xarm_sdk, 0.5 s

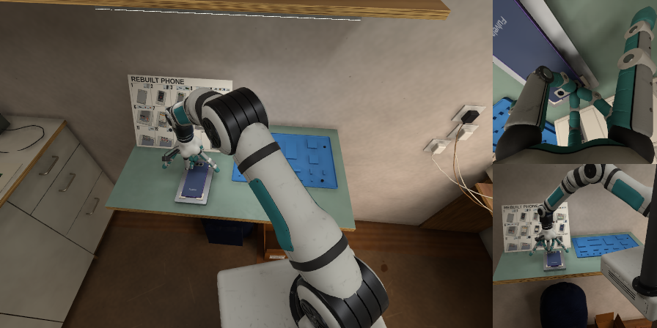R 647 285 35, 0 0 -100, 97 -25 0, 7, tips 0 -11 132, 106 -34 136, 7 9 133, -7 9 133, -105 -34 135. Base. Camera 17 176 817, 60 -11 -80, -17 -99 0
arm.set_servo_cartesian([647.4, 284.8, 35.2, 179.9, 0.3, 75.3])
arm.set_gripper_position(36)
arm.move_thumb(0.0, -10.8, 132.4)
arm.move_index(105.8, -34.1, 135.6)
arm.move_middle(7.0, 9.0, 132.7)
arm.move_ring(-7.2, 9.3, 132.6)
arm.move_little(-105.5, -34.4, 135.4)
base.move(0.0, 0.0, 0.0)

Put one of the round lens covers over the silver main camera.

arm.set_servo_cartesian([648.2, 284.5, 27.3, 179.9, 0.2, 75.3])
arm.set_gripper_position(22)
arm.move_thumb(0.0, -9.6, 131.4)
arm.move_index(109.1, -35.1, 132.5)
arm.move_middle(5.9, 8.1, 131.7)
arm.move_ring(-6.0, 8.3, 131.5)
arm.move_little(-105.8, -34.5, 134.8)
base.move(0.2, 0.0, 0.0)
